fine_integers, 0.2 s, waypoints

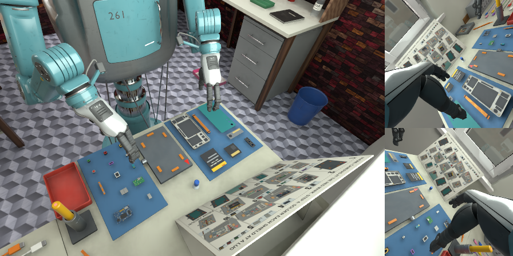R 418 -195 174, 0 0 -100, 95 30 0, 96, tips 15 -12 123, 21 106 124, 4 106 125. L 387 119 165, 0 0 -100, -95 32 0, 90, tips 15 5 124, 21 -98 126, 4 -100 125. Base. Camera 761 -257 641, -47 42 -77, 58 81 9
41794,-19485,17380,-18606,-25293,24,9600,1504,-1194,12310,2119,10563,12425,407,10617,12530,38705,11931,16492,-18301,25482,5,8956,1540,522,12448,2112,-9830,12554,415,-10039,12524,0,0,0

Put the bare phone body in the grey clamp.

42898,-19664,15880,-16564,-26675,26,9600,1501,-1190,12312,2123,10560,12426,403,10614,12531,38819,11233,15492,-16166,26974,-72,8463,1530,516,12478,2116,-9758,12570,415,-9922,12525,17,-8,6
